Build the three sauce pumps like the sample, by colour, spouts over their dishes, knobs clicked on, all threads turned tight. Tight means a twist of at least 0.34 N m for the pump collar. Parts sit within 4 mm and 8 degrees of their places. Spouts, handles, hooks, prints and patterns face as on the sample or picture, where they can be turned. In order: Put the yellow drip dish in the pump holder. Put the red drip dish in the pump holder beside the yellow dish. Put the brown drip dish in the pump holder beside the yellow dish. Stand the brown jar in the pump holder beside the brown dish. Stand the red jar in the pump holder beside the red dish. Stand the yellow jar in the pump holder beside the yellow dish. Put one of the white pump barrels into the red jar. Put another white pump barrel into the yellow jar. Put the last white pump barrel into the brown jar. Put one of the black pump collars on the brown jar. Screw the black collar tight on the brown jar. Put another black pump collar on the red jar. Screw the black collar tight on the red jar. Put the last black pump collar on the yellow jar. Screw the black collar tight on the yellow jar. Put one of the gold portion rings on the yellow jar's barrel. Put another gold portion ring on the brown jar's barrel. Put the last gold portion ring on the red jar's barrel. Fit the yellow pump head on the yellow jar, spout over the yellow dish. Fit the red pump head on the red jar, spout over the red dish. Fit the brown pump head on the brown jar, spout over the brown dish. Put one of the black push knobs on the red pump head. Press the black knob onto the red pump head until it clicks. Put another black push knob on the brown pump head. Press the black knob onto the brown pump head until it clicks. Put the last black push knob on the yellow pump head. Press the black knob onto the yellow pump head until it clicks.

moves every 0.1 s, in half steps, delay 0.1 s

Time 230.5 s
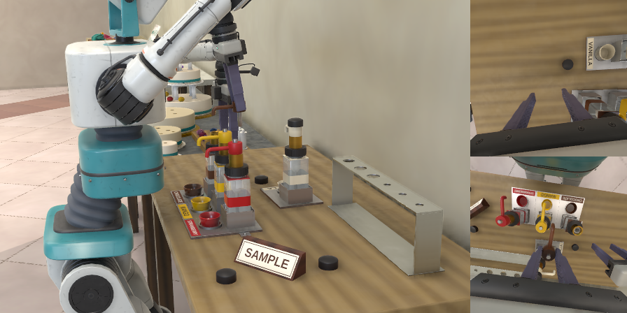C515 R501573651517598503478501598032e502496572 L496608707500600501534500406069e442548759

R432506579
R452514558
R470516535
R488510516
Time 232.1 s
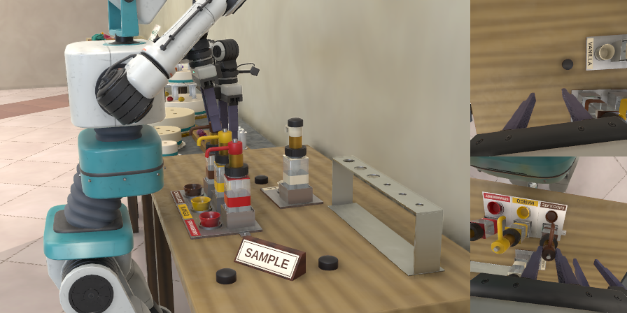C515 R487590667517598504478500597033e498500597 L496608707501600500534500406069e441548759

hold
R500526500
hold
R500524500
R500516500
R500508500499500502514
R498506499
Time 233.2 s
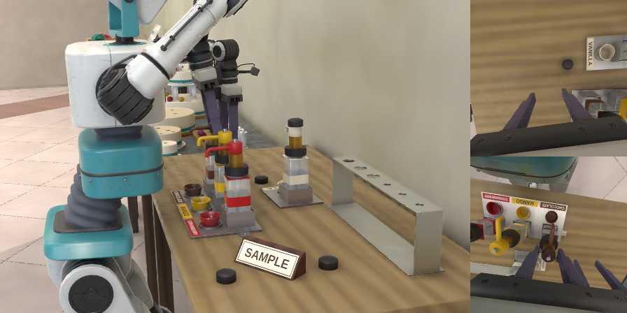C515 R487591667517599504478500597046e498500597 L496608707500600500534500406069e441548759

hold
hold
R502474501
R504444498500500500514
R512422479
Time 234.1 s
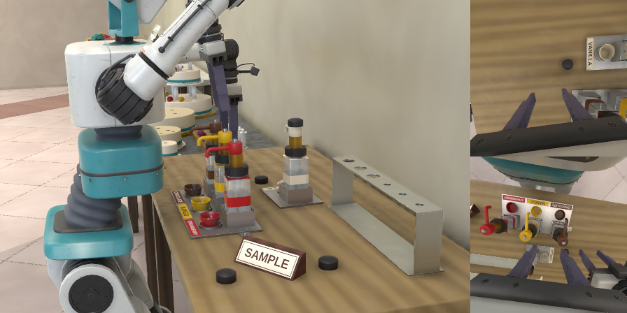C515 R494574654514599504478499597060e500496582 L496608708501600500534500406069e441548759

R560532391497500510500e529530392
R558540390496500507500
R554544390496500507500
R546546388495502509500
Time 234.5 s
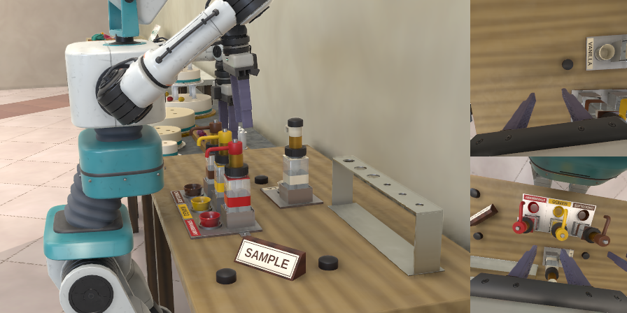C515 R509582627507600502477499597060e508505550 L496608707501600500534500406069e441548759

R537546387495502509500
R524546384496500507500
R515548381498500508500e467550395
R503548381498500508500
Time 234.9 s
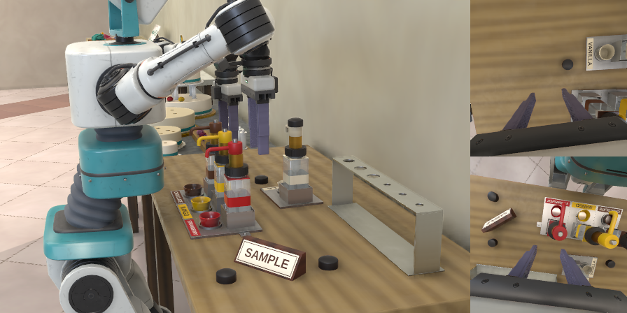C515 R514591604501600501478499598060e506515532 L496608707500600500534500406069e441548759

R492546381495500509500
R480546381495500509500
R470544382496500507500
R462544384496500507500
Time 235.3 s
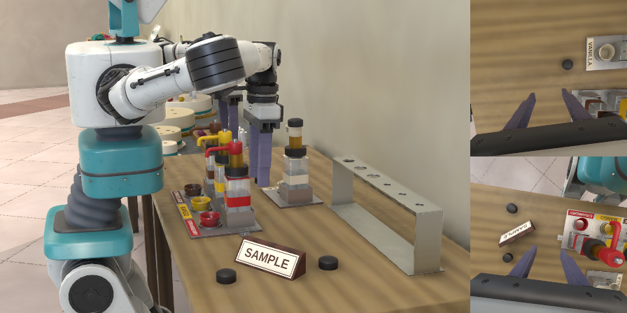C515 R511602577494600499478499597060e493529509 L496608707500600500534500406069e441548759

R456544386495500509500
R455546387495500509500
R456548390496500507500
R457552396496500507500
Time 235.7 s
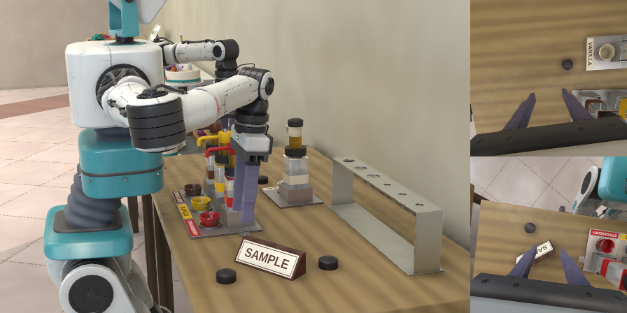C515 R501612553488599498478499597060e470548494 L496608707500600500534500406069e441548759

R462554408496500507500e399542489
R474548434e431518499
R486536461496500502500e465502500
R497520482
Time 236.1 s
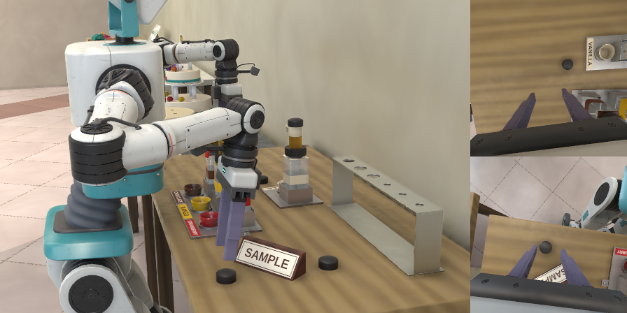C515 R494623536484599497478499597060e447560490 L496608707501600500534500406069e441548759

hold
hold
hold
hold
R502522501
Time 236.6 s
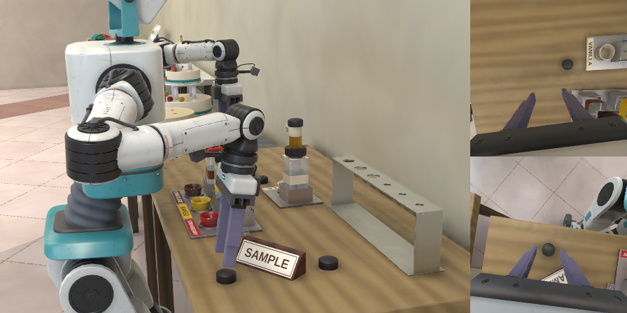C515 R493625534483599496478500597060e446560490 L496608707500600500534500406069e441548759

R502542501499502502500
R500546500
R500538500
R500520500501500498500
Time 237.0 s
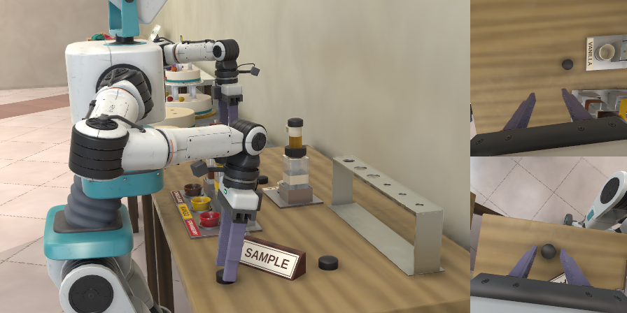C515 R494633534482598496478500598060e447558490 L496608707500600500534500406069e441548759

R500506500
hold
R500500500500500500460
R500500500500500500460
R500500500500500500460
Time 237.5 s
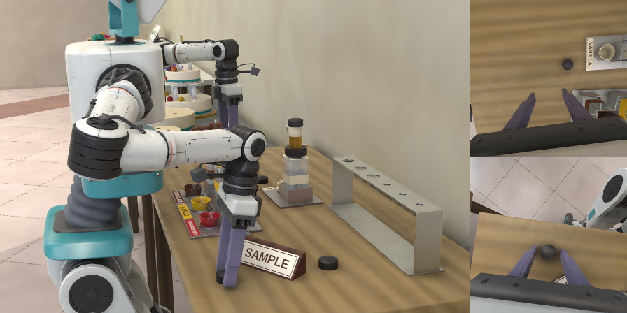C515 R494635534483598496478500598060e447558490 L496608707500600500534500406069e441548759

hold
R500500500500500500460
R500500500500500500490
R500500500500500500490
R500500500500500500490
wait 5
R500478507
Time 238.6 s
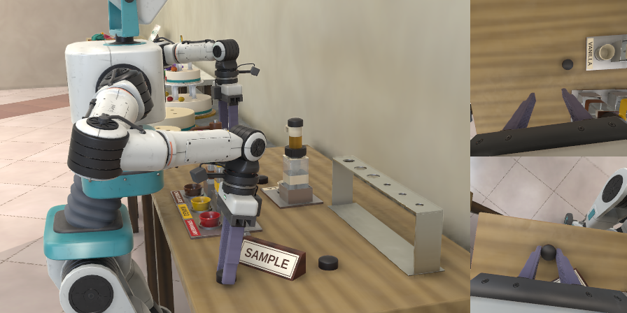C515 R494635534483598496478500598038e447558490 L496608707500600500534500406069e441548759

R501454517
R504436540
R505426561
R505422577
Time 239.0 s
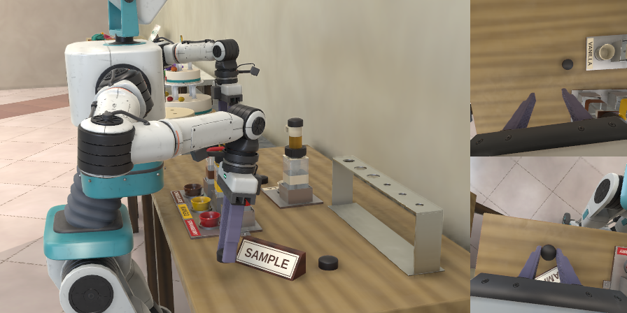C515 R494624541484599496478500598038e451557490 L496608707500600500534500406069e441548759

R505424586
R507428590
R508430593e604436541
R507430595e598424554
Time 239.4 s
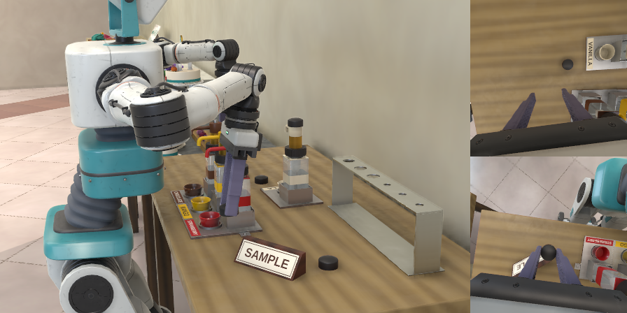C515 R496607560483598495478501598038e472548494 L496608707500600501534500406069e442548759

R508430596e589422562
R508432596e578426569
R508432596e566428577
R507432597e556430582
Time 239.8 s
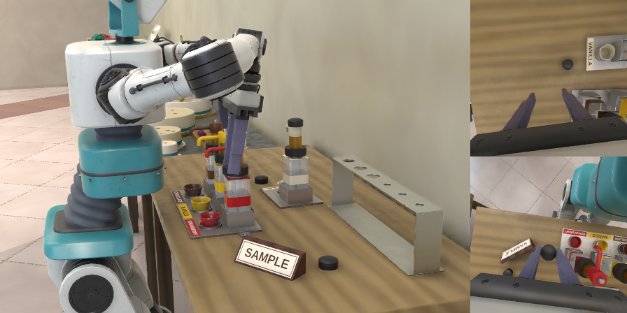C515 R498592580483598495478501598038e492531508 L496608707500600501534500406069e442548759

R506436596
R508446593
R506458585
R504482563
